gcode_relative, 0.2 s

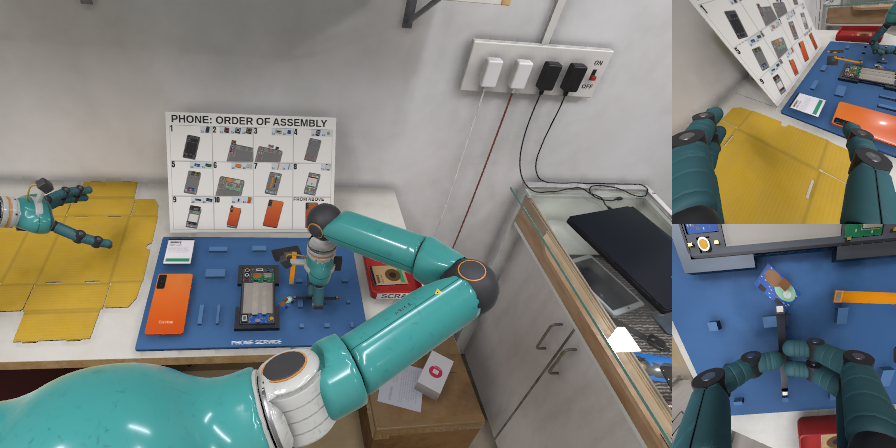R 424 -336 22, 2 0 -100, 99 -11 2, 0, tips 0 -9 129, 12 7 130, -12 7 130. L 580 127 155, 43 -75 -50, -90 -40 -18, 126, tips 0 75 145, 12 -74 147, -12 -74 147. Base. Camera -247 -166 849, 73 -21 -65, -19 -98 11

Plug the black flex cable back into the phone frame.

T1 G91 G1 X-0.2 Y-0.2 Z10.9
T1 M100 (middle) 0.0 -1.0 0.1
